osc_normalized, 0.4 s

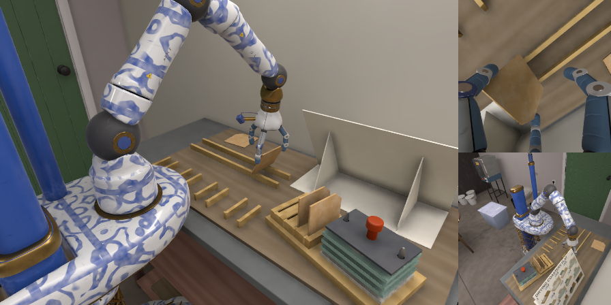R 526 -45 896, 1 13 -99, 92 39 6, 116, tips 0 -71 147, 52 30 148, -57 36 146. Base. Camera -169 -596 1360, 61 64 -47, 71 -71 -4

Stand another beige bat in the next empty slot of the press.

[0.012, 0.111, 0.043, -0.387, 0.042, 0.002, -0.38, 0.000, 0.016, 0.001, -0.012, -0.010, -0.003, 0.004, -0.017, -0.001, 0.000, 0.000, 0.000]
